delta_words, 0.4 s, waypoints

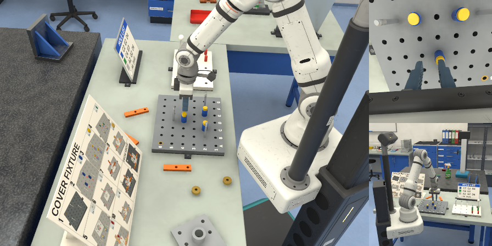R 41 879 990, 0 100 0, -3 0 -100, 26. Base. Camera 1816, 3 70 71, 100 -4 0

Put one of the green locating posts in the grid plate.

R right 13 up 28 away 147 tipaway 0 B500500500
